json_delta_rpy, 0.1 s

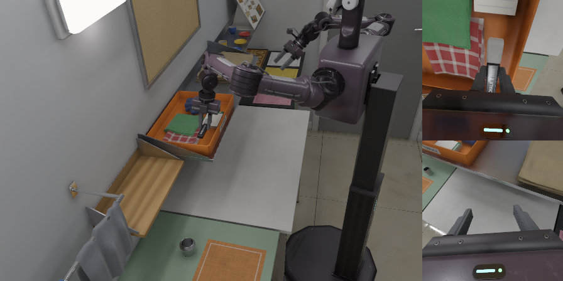R 431 -233 488, 53 52 -67, 71 -70 1, 79. L 512 335 440, 7 17 -98, -95 -28 -12, 23. Base. Camera -275 1375 1324, 48 -65 -59, -84 -54 -8

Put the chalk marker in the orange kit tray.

{"left": {"position": {"x": -0.2, "y": -0.2, "z": -4.5}, "rotation": {"roll": -0.3, "pitch": 0.5, "yaw": 0.0}, "grip": 0.19}}
